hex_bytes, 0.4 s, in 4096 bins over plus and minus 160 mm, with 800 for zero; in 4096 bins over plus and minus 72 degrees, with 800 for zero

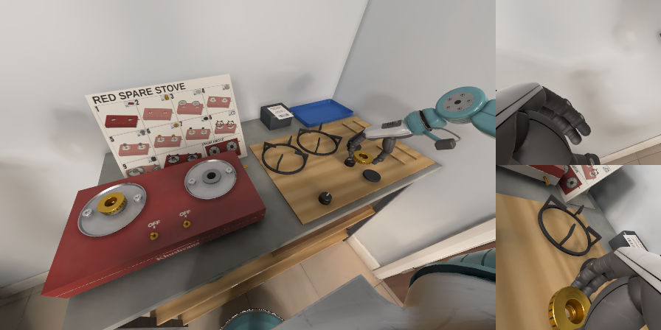R 375 364 393, 1 100 0, -81 1 59, 50, tips 15 15 124, 24 79 125, 6 80 125. L -651 269 122, 0 100 0, 65 0 -76, 22, tips 15 -28 124, 23 -65 125, 7 -65 125. Base. Head -23 46. Camera 1276, 0 72 70, 100 0 0

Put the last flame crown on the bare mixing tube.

B54B467317FC800802A0C800800800800800800800800800800800800800800800C42800800800800800800800800800800800800800800
